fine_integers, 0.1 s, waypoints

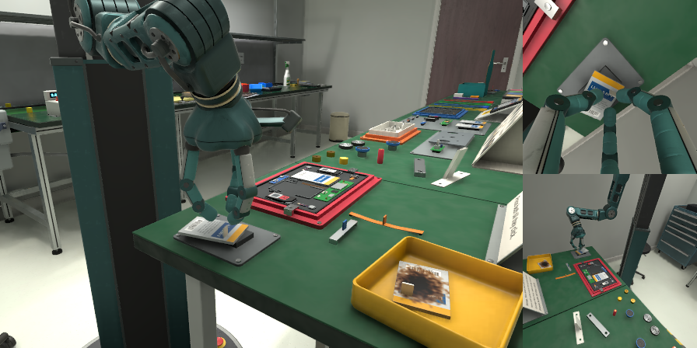R 312 152 855, 0 0 -100, 79 -61 0, 22, tips 0 -19 152, 17 10 153, -17 10 153. Base. Camera 753 66 1054, -91 28 -31, 30 95 0
31205,15177,85541,-28130,-13908,52,2199,0,-1941,15243,1652,954,15255,-1681,971,15251,0,0,0

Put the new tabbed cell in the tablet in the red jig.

31206,15179,84535,-28265,-13673,71,2147,0,-1827,15223,1669,991,15268,-1698,1007,15264,85,0,-2
